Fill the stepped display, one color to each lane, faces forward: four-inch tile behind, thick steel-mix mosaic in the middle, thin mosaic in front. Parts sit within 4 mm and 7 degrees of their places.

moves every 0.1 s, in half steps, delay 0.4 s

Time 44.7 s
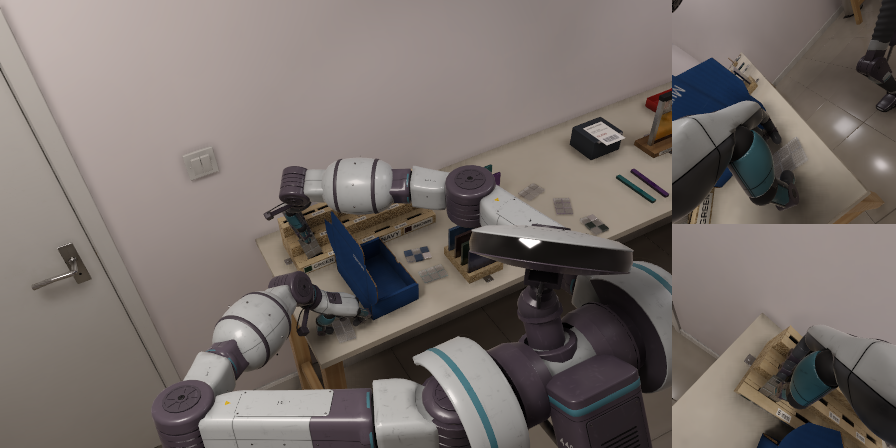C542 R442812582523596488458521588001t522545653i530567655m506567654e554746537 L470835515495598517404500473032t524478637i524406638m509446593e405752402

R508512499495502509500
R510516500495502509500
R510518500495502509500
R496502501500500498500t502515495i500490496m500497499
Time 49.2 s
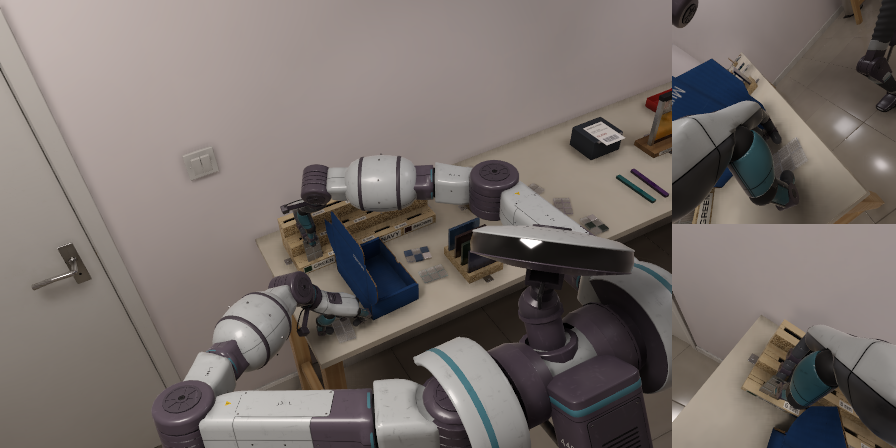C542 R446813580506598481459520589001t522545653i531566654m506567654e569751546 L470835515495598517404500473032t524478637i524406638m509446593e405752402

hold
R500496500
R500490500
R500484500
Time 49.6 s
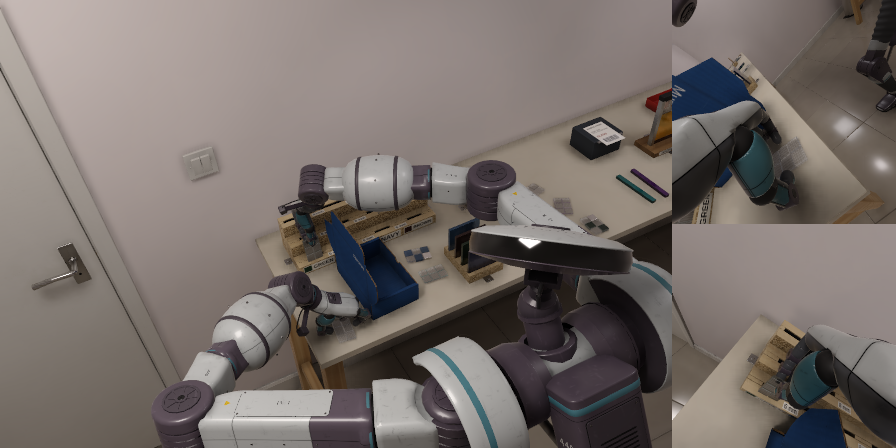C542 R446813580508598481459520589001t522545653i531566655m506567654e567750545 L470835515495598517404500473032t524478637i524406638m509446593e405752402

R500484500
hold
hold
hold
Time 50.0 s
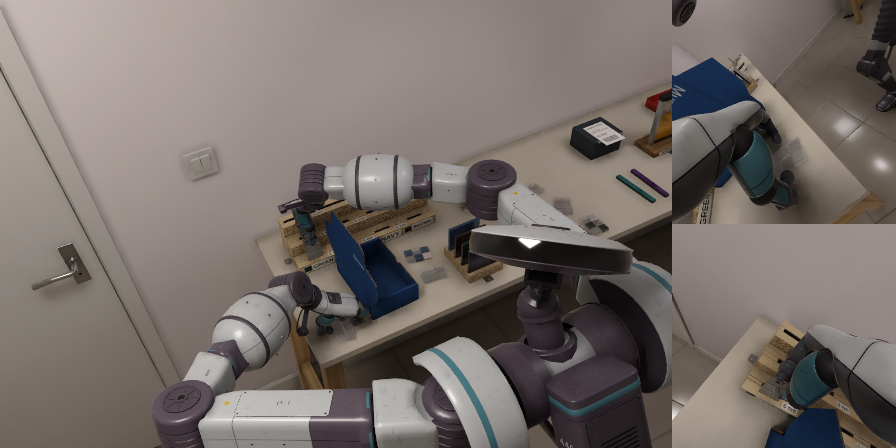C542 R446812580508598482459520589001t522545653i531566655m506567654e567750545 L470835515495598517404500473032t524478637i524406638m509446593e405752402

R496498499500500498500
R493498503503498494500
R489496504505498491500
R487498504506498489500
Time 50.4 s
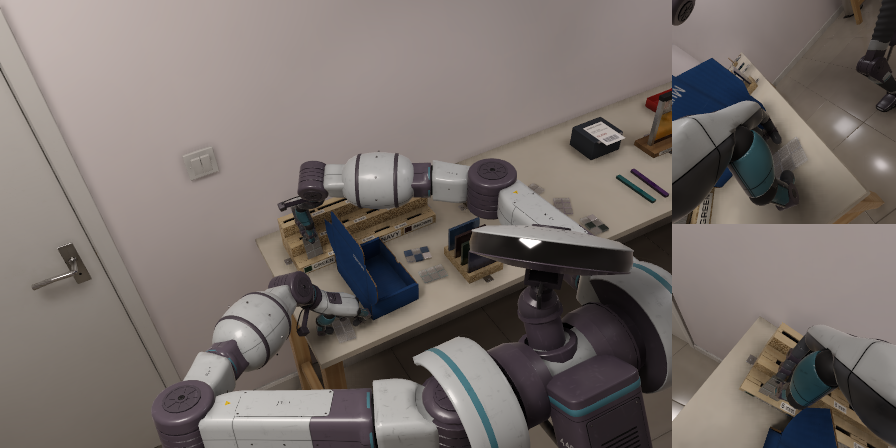C542 R446810580508598482459520589001t522545653i531566655m506567654e567749545 L470835515495598517404500473032t524478637i524406638m509446593e405752402

R487498504504498488500
R489498506504498488500
R489498506506498489500
R491502503505498491500
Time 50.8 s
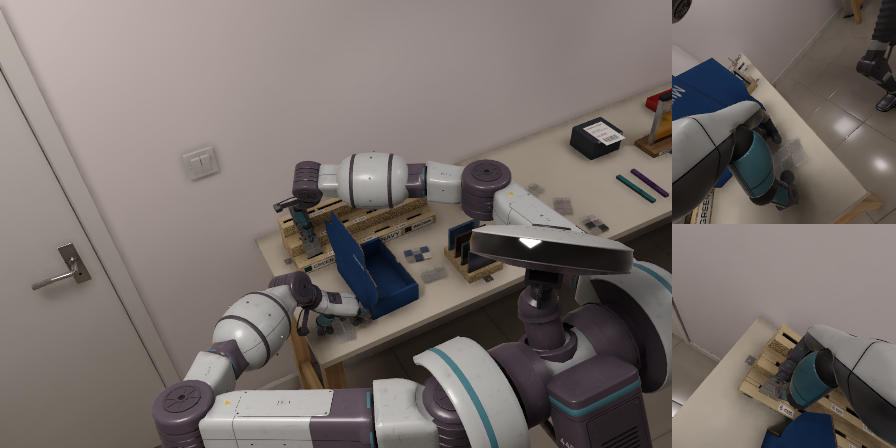C542 R445810581513598484459520589001t522545653i531566655m506567654e564748543 L470835515495598517404500473032t524478637i524406638m509446593e405752402

R496506501
R497510504
R499512504t503515495m500495498
R500508498
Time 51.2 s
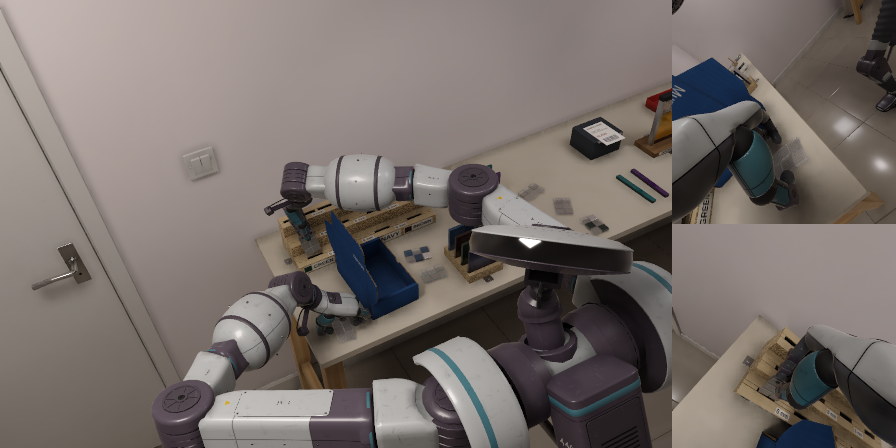C542 R442810582522597487459521589001t522545653i531566655m506567654e555746538 L470835515495598517404500473032t524478637i524406638m509446593e405752402

R501502492
R504498488
R504498488
R502498490e506492503
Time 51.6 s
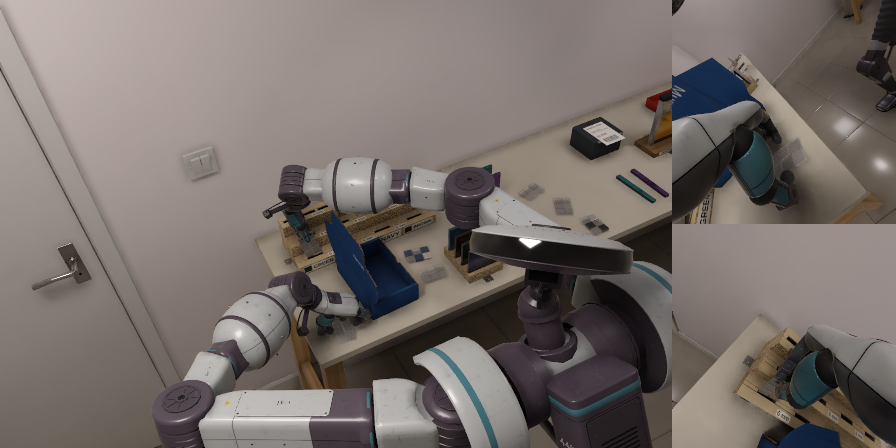C542 R442812583523597488459521589001t522545653i531566655m506567654e553747536 L470835515495598517404500473032t524478637i524406638m509446593e405752402

R502502490497502504500
R507506495497502506500
R510508500495502507500
R510508502495502509500
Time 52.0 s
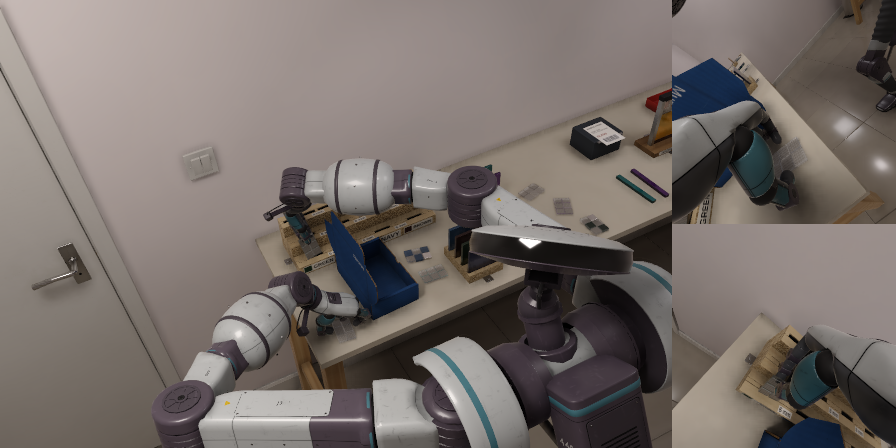C542 R443812580523597488459521589001t523545653i531566655m506567654e555747538 L470835515495598517404500473032t524478637i524406638m509446593e405752402

R510510502495502509500
R512512502494502511500
R512512500494504511500
R512514502494504511500
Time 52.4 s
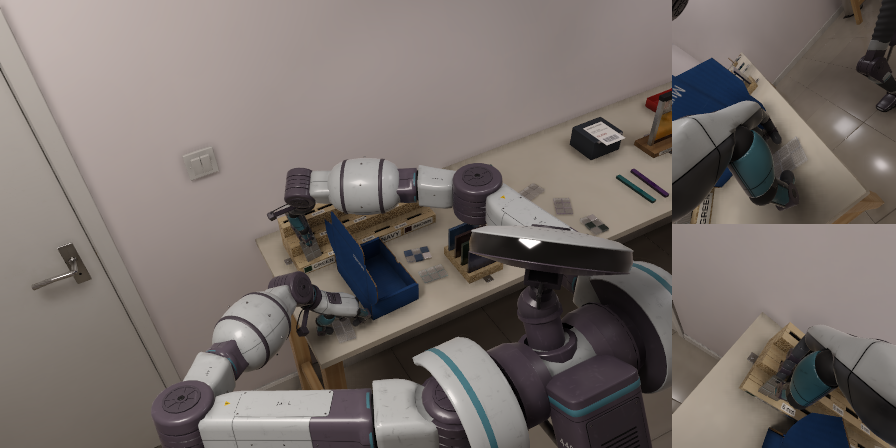C542 R444813579518597485460521589001t523545653i531566655m506567654e558747540 L470835515495598517404500473032t524478637i524406638m509446593e405752402

R510516502495502509500
R510520502495502507500
R498502502500500498500
Rt500514495i498490496
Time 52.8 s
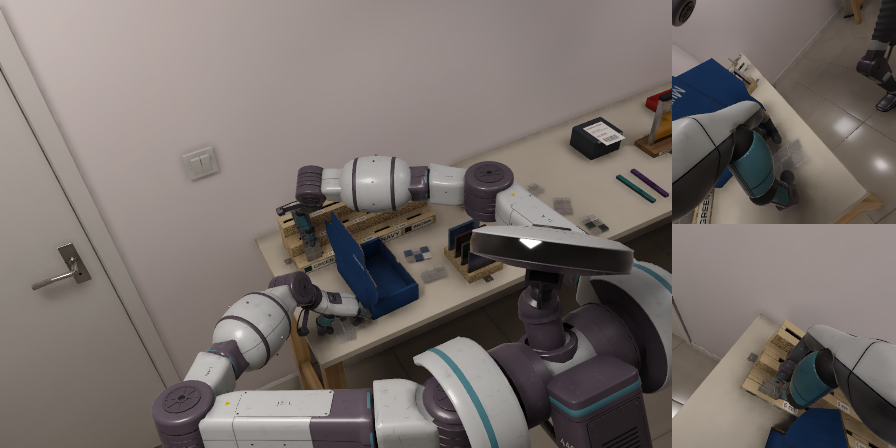C542 R446813580509598482460520589001t522545653i531566654m506567654e565750544 L470835515495598517404500473032t524478637i524406638m509446593e405752402

hold
hold
hold
hold
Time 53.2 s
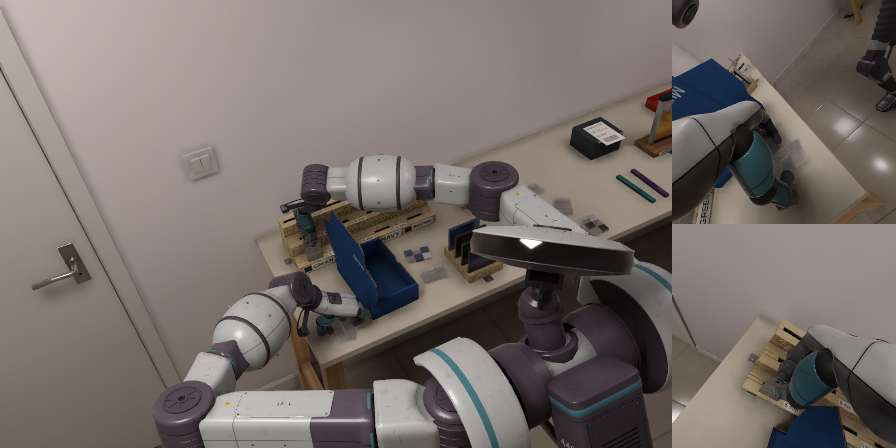C542 R446813580507598480460520589001t523545653i531566655m506567654e568751545 L470835515495598517404500473032t524478637i524406638m509446593e405752402

R500494500
R498486500
R500482500
R500482500
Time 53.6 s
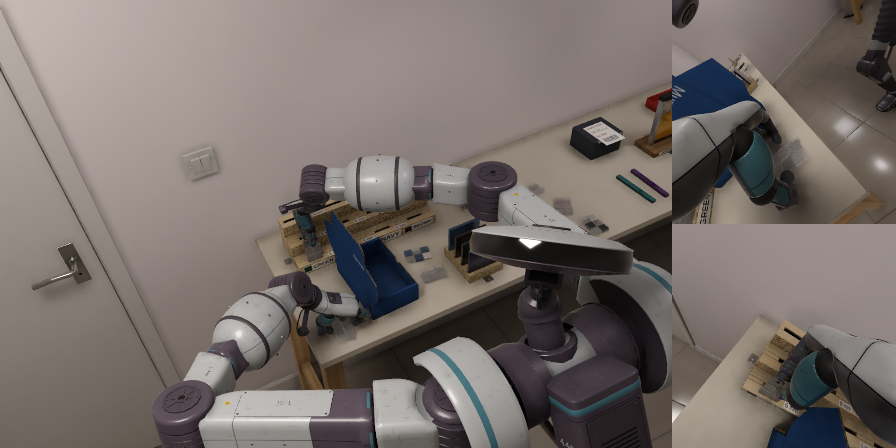C542 R446813580507598481460521589001t522545652i529566654m506567654e568751545 L470835515495598517404500473032t524478637i524406638m509446593e405752402

hold
hold
hold
R500500500
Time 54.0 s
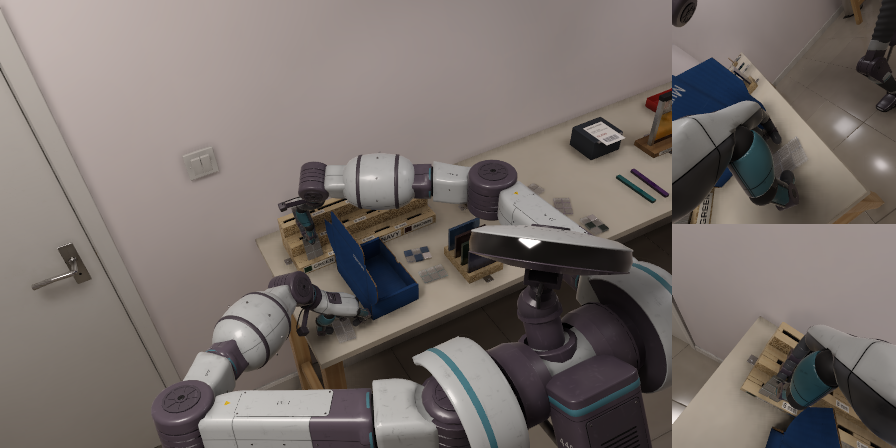C542 R446810580507598481460521589001t522545652i529566654m506567654e568750545 L470835515495598517404500473032t524478637i524406638m509446593e405752402

hold
R496500501503498494500
R491502505505496491500
R487502506506496489500
R489504506504496488500
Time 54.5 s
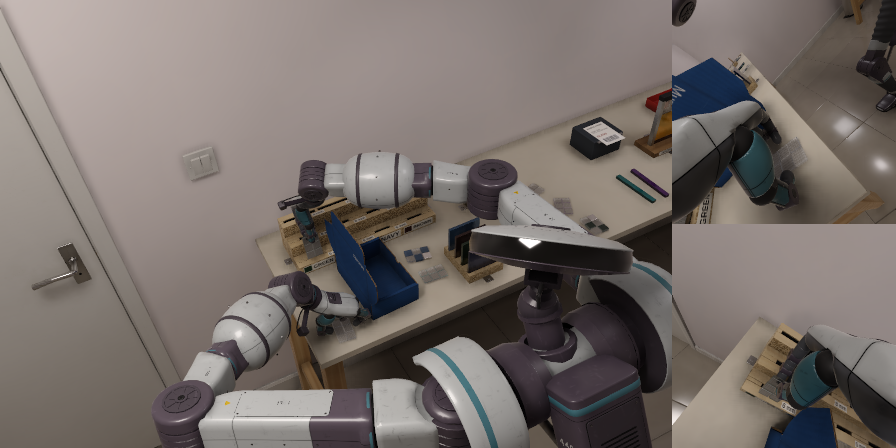C542 R446810580507598481460521589001t522545652i529566654m506567654e568749545 L470835515495598517404500473032t524478637i524406638m509446593e405752402

R487502504504496488500
R489502506506498489500
R489502506506496489500
R491502505506496489500
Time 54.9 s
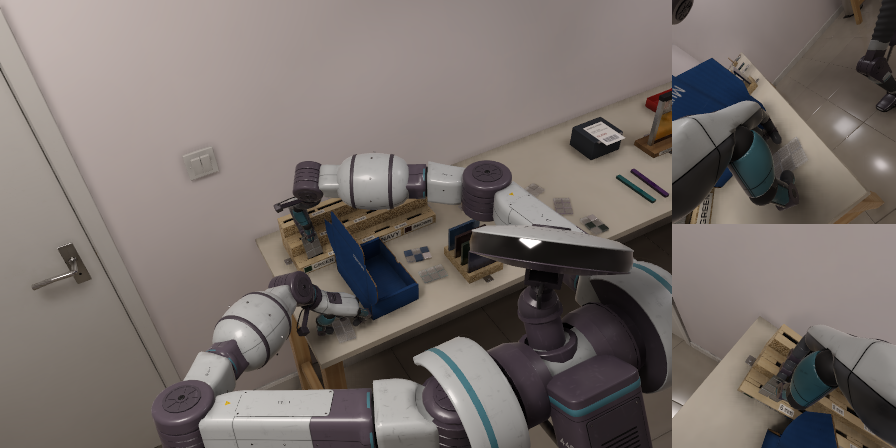C542 R445810581513598484459520589001t522545652i529566654m506567654e563748543 L470835515495598517404500473032t524478637i524406638m509446593e405752402

R493504505
R495508503
R499512504502500500500t502514496i500489496m500494497
R500510500
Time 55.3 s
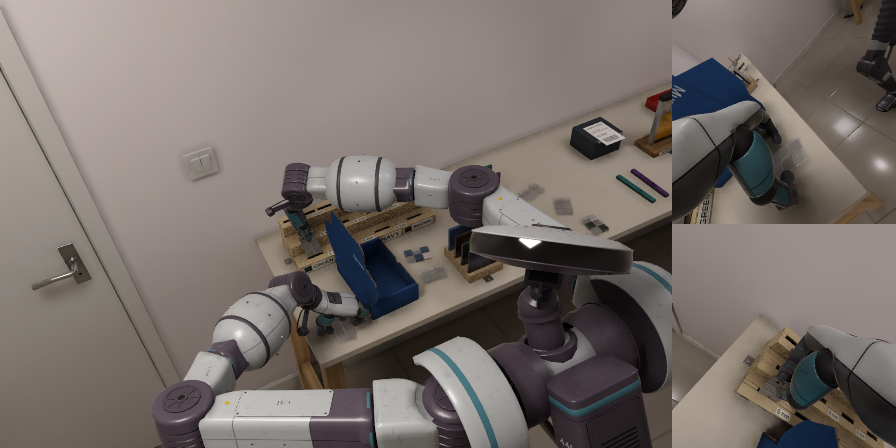C542 R443811582522597487458521588001t522545652i529566654m506567654e555747538 L470835515495598517404500473032t524478637i524406638m509446593e405752402

R501506496
R501502492
R502500488e503492505
R502500488
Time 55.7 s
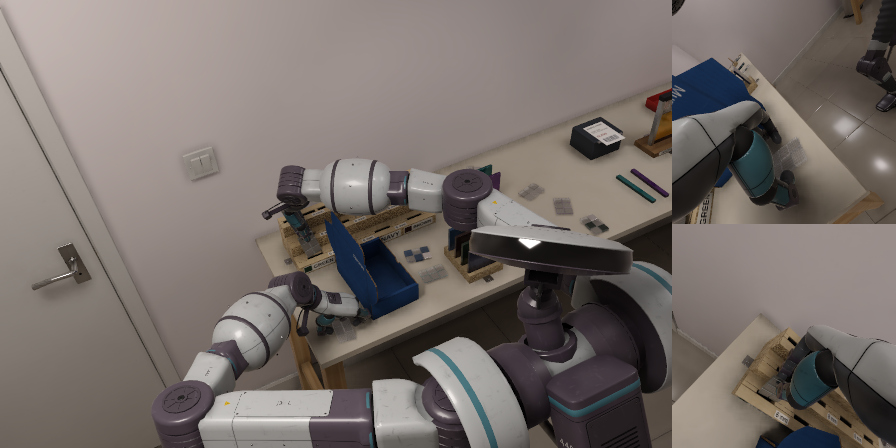C542 R442812583525596489458521588001t522545652i529566655m506567654e552748535 L470835515495598517404500473032t524478637i524406638m509446593e405752402

R502498490
R504500490
R507502495497500504500
R509506497495502507500
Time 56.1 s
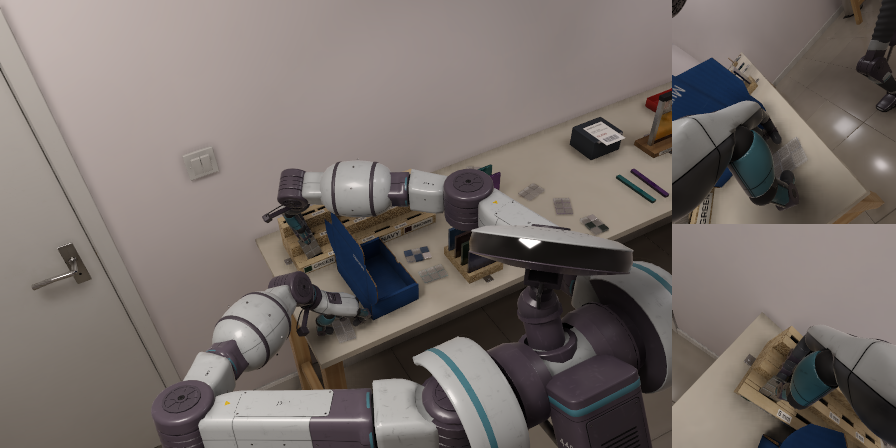C542 R442813582525596489458520589001t522545653i529566655m506567654e552748536 L470835515495598517404500473032t524478637i524406638m509446593e405752402

R510508500495502509500t502515495m500496499
R510510500495502509500
R512508500494504511500
R512508502494504511500
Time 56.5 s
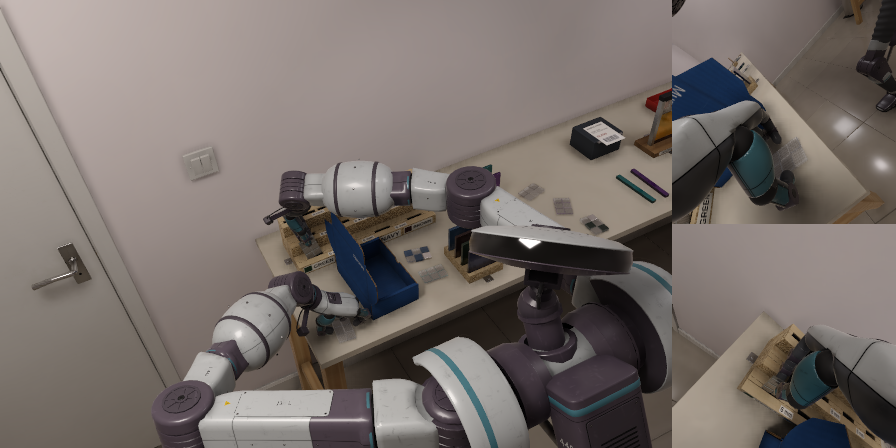C542 R443813580524597489458520588001t522544653i529566655m506566654e555748538 L470835515495598517404500473032t524478637i524406638m509446593e405752402

R512506502492504511500
R512506502492504511500
R510508502495502509500
R508510501497502508500
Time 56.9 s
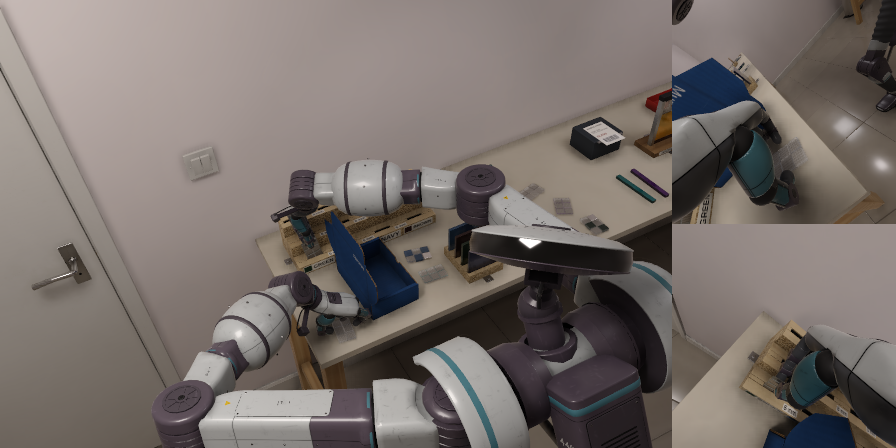C542 R445815580516598485458520589001t522544653i529566655m505566654e561750542 L470835515495598517404500473032t524478637i524406638m509446593e405752402

R502510500
R500508500
R500510500
R500512500
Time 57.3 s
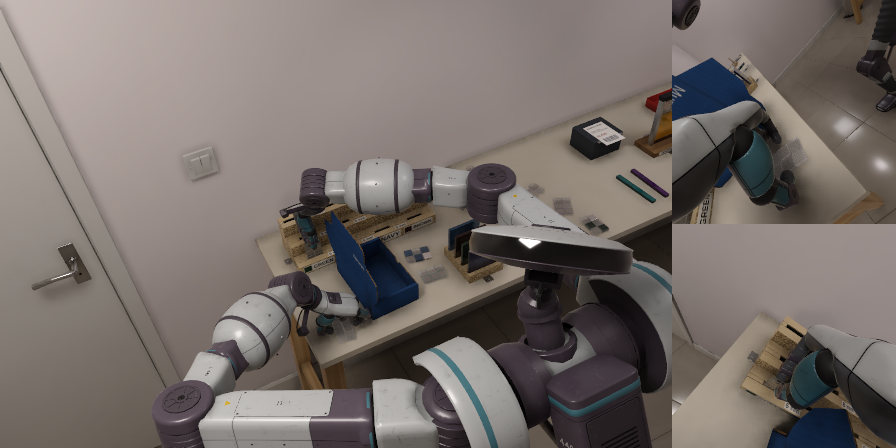C542 R447816580508598481459520589002t522544653i529566654m505566654e568753545 L470835515495598517404500473032t524478637i524406638m509446593e405752402

hold
R500512498
hold
hold
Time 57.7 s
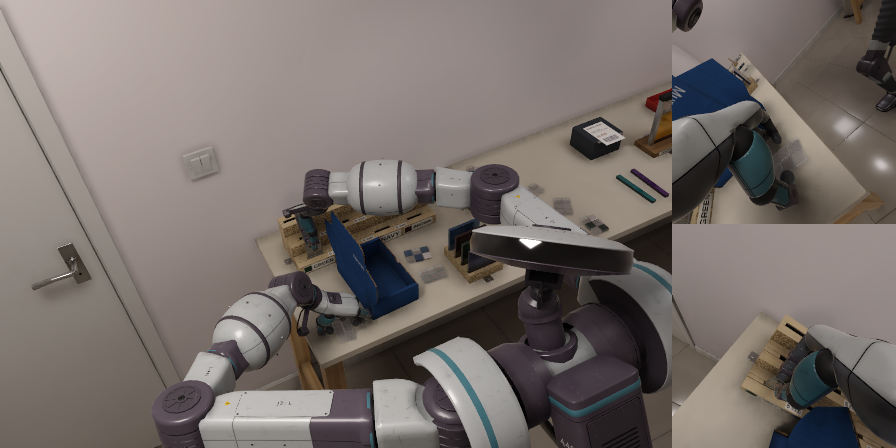C542 R447817581506598481459520589001t522544653i529565654m505565654e569754546 L470835515495598517404500473032t524478637i524406638m509446593e405752402

R500502502498500500500
R500502500
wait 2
Rt502517494i500491496m501498498
hold
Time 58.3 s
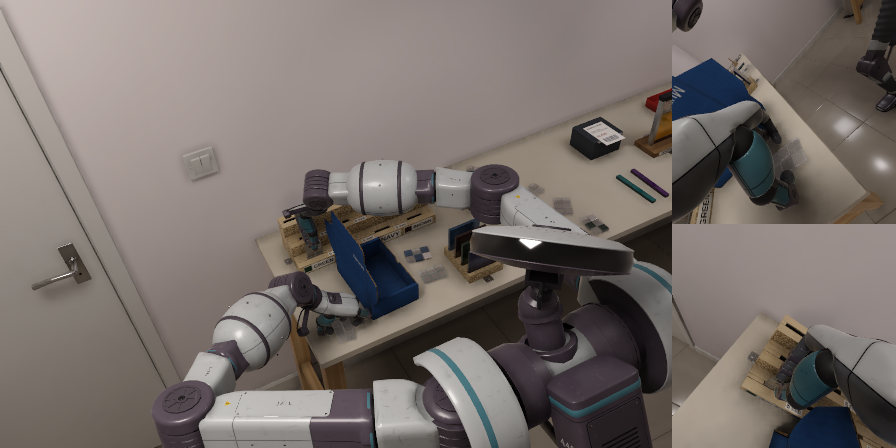C542 R447817581506598481459519589001t522543653i529565654m505565654e569754546 L470835515495598517404500473032t524478637i524406638m509446593e405752402

L500502500
R500502500498500500500 L502504498
L502508498
L500510498
L500512500
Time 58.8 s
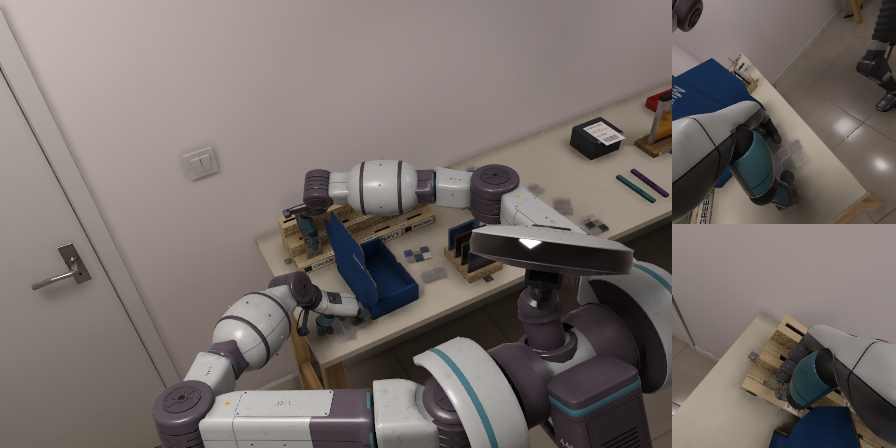C542 R447817580506598481459519589002t522544653i530565654m506566653e570754546 L470835515495598517404500473032t524478637i524406638m509446593e405752402

L500512500
L500512500
hold
hold
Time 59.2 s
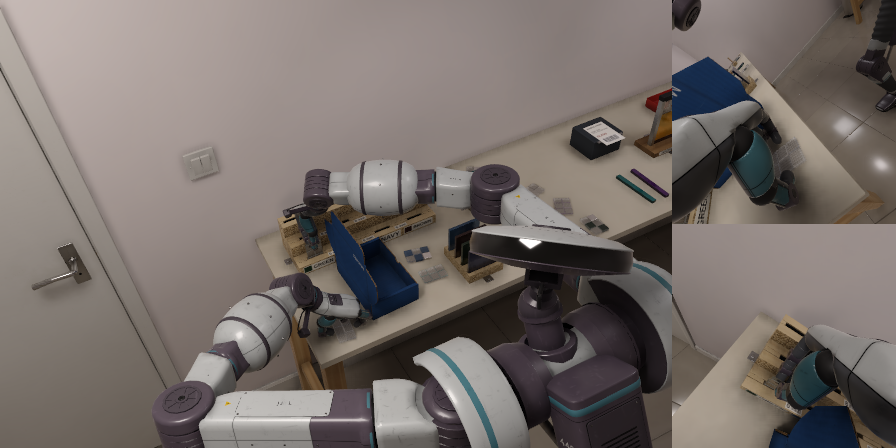C542 R447817580506598481459520589002t522544653i530566654m506566653e570754546 L470836515495598517404500473032t524478637i524406638m509446593e405753402

R498502500t501512496i500493497m500497499 Lt500498497i500502498
R498500500t500504499i500498499m500499500 L500504500t500495497i501505498
R498498500t500499500i500501500m500501500 L500504500t500495497
R500496500 Li500504499
R500490500i500501500m500501500 L500502500t500498499i500505500
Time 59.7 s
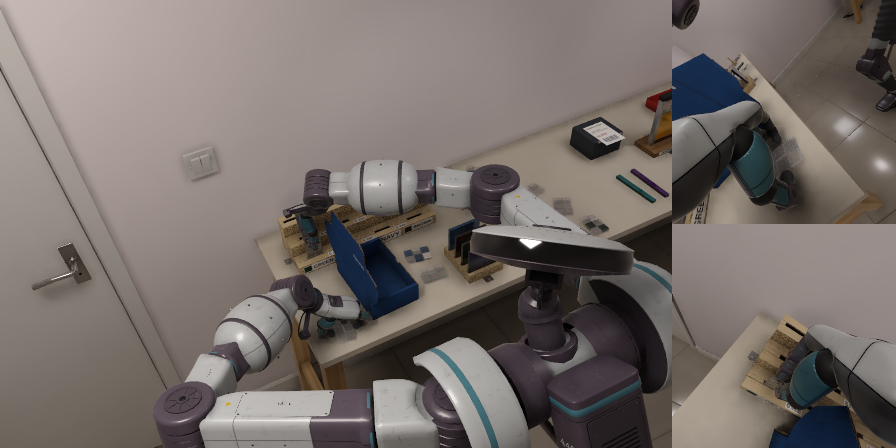C542 R447817580506598481459520589002t522544653i530566654m506566653e570754546 L470837515495598517404500473032t524478637i524406637m509446593e405753403

R500484500t500500499i500501500m500501500 Lt500503501i500502500
R500472500498502500500t500498500i500503500m500503500 Lt500501501i500502499
R500460500498506502500t500493500i500510500m500510500 L498502500t500499501i500502499m500500497
R502442500497512504500t500490500i500513500m500512500 Lt500497500m500501496
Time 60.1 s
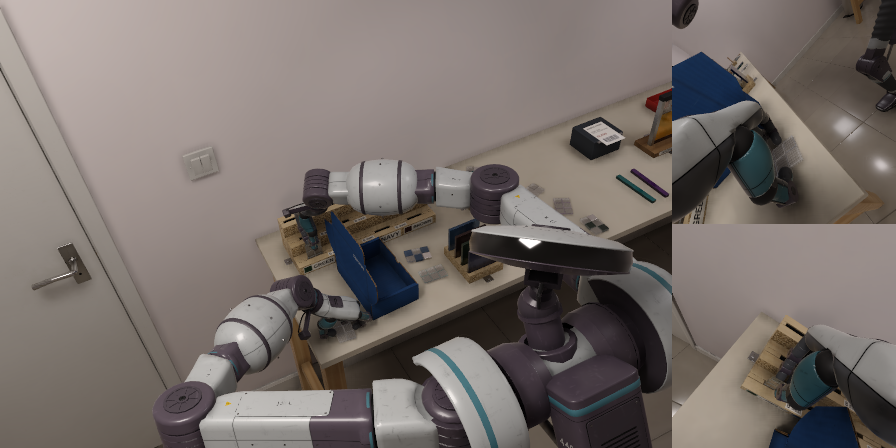C542 R447817580506598481459520589005t522542653i530567654m506568653e569754546 L470838515495598517404500473026t524474634i525410635m509446593e405754403

R504428499495518505500t500490500i500513500m500513501e510464504 Lt501495498i501504500
R509412497493518507500t500494500e511454506 Lm500500496
R511404494493514505500t500499500e514452504
R512398490495512503500e512450502 L500498500i500505499m500499497
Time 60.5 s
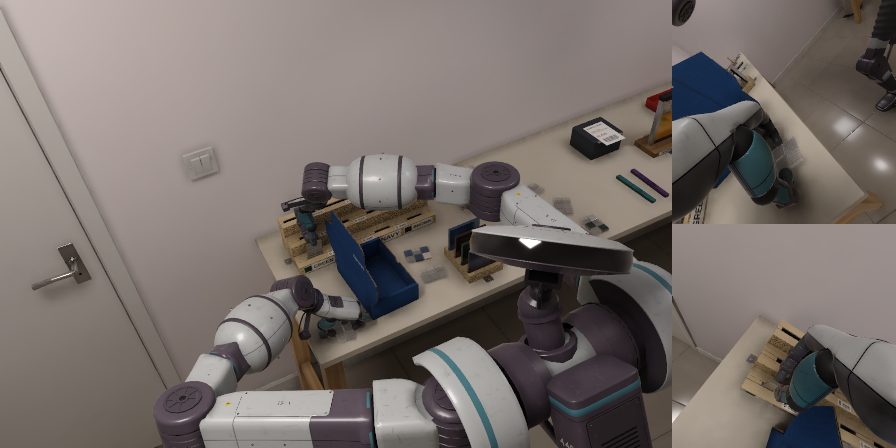C542 R447811580505598479461521590011t522540653i530571654m506571653e570751546 L470838515495598517404500473026t524475634i525412635m509446592e405754403

R512398490497510504500e510450502 L496492497
R512396490497510504500e508448499 L491482495498498498500m500500498
R512396490496510501500 L485468494499494496500t500496498i501506498m500500498
R512394488496508501500 L477450492501488492500t500497498i501505498m500500497
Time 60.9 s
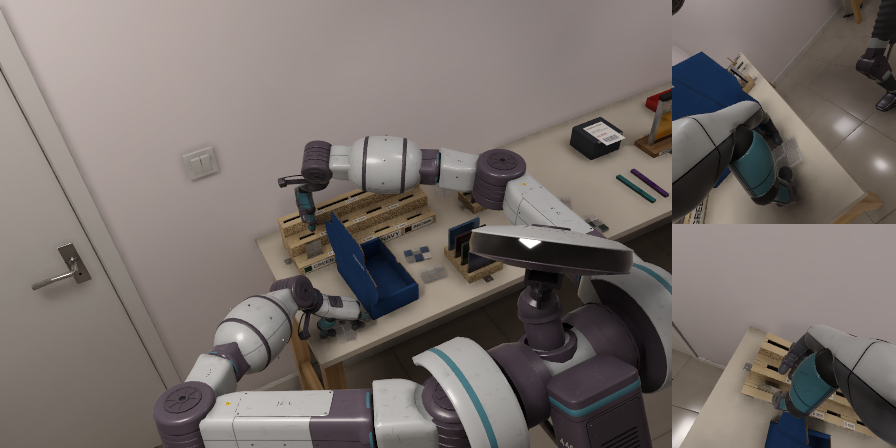C542 R448792579497597475471523593032t522531653i530584654m506584654e572742547 L470838515495598517404500473025t524474634i525412635m509446587e405753403

R512398488496508501500 L471438489500482486500t500498499m500499497
R512396490495510503500 L476434498500476484500
R512396490497510504500e498442488 L488436512499470482500t499498499
R514398490497510504500e500438484 L497440522499468480500t499497499e501488478
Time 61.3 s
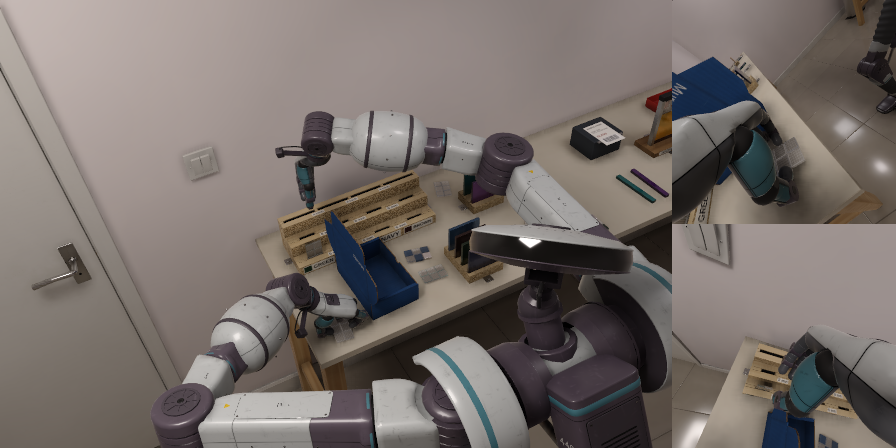C542 R451770577493596474478524594032t522532653i530584654m506584654e574731547 L468834514496599517404501471024t525474634i525412636m509446585e405752400

R514396490495510503500e497442483 L498440524501468478500i501506498m500500499e499482480
R516400490495510503500e497448481 L498442524501470478500t499496498m500500498e503488482
R516410486495512503500e500452484 L499442522501470480500t500495498i501507498e501492482
R525440480495518505500 L501442522501468480500t500494498m500500498e501494480
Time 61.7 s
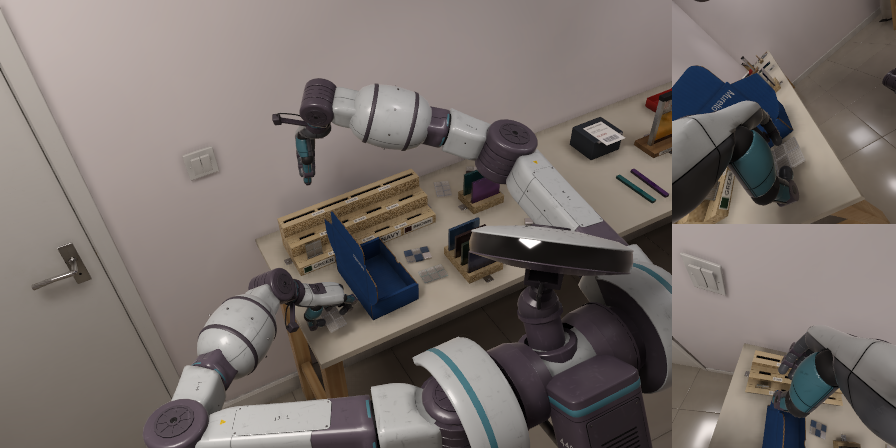C542 R453747575488595472484526595032t522532653i530584654m506584654e574720545 L464820514505599516412512455025t525474634i525412636m509445582e405750391

R535468473493526509500 L500440524501468478500i501508497e501488482
R543488470490530511500e554492518 L502442525501468478500
R545498469488532510500e562482516 L502440525501468480500
R546500465488532510500e565480514 L501440522501470480500
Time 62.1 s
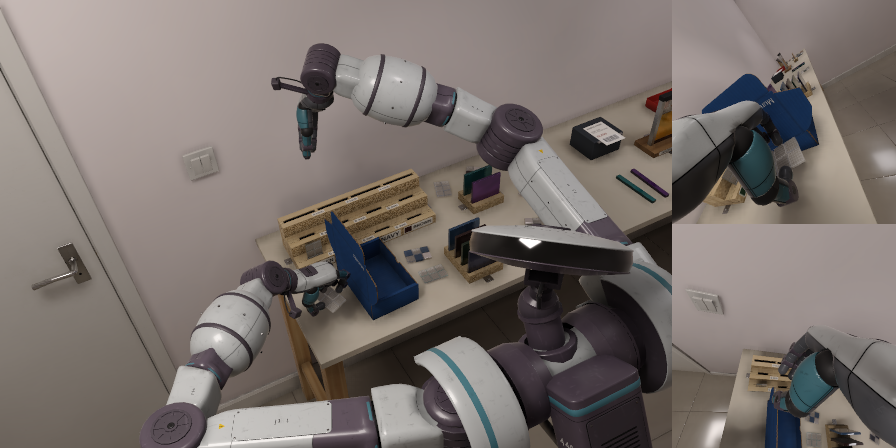C542 R456725572483594470491529595032t522532653i530584654m506584654e574709542 L464807519516597519428524436025t524473634i525412636m509445580e405747387

R544504462488532510500e565482512 L501442520501470480500
R544504462488532510500e561488511 L501442520501468480500
R544506462488532510500e555500513 L501442522501468480500
R544512464488532510500e550510514 L501442522501468478500
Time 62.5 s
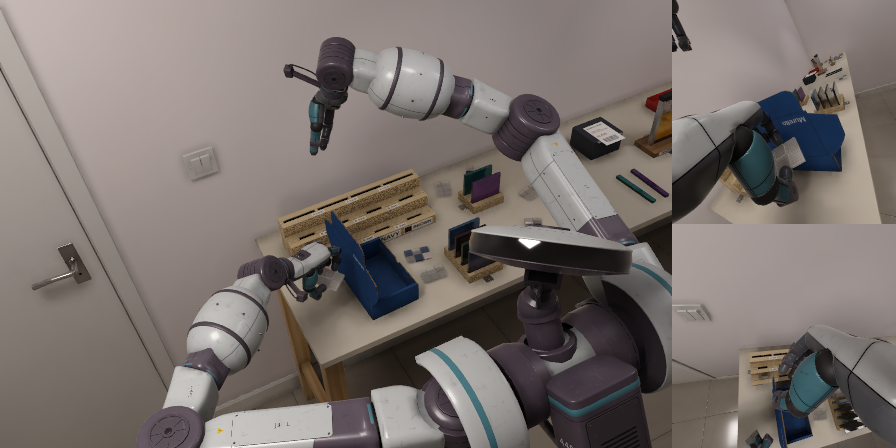C542 R464721566469590470509535593032t522532653i530584654m506584654e585706545 L465794525526594524450534420025t524474634i525412636m509445579e405744384

R544516466488532512500e548512514 L503442523501468478500
R542518466486532512500 L503440523501468480500
R536522465486532510500 L503442521501468480500
R515530470489530508500 L501442522501468480500
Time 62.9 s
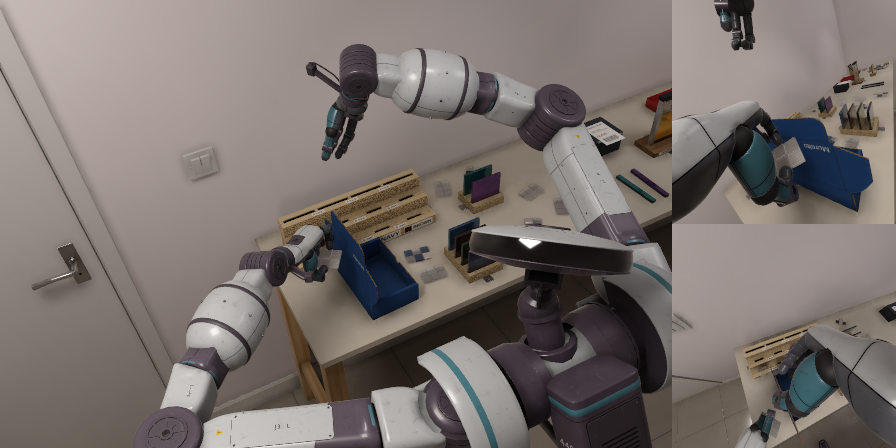C542 R473721557454584472528544585032t522532653i530584654m506584654e599703548 L465781530534589531476540411025t524474634i525412636m509445579e405741382

R493538477491526509500 L501442522501468480500
R480538485491520507500 L501442522501468480500
R479530493493514503500 L501442522501468478500
R488514496498506502500 L505442523501468480500
